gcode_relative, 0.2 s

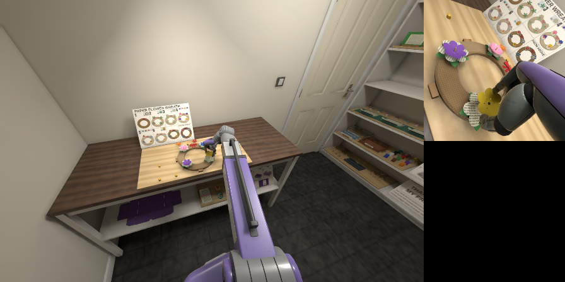R 663 -103 100, -2 2 -100, 88 47 -1, 23, tips 15 15 122, 15 72 123, 6 35 84, -8 31 76, -18 32 68. Base. Camera 35 137 735, 72 -30 -62, -38 -92 0

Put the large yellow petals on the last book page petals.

G91 G1 X0.4 Y-0.3 Z-7.9 A0.0 B0.0 C0.0 S8.6
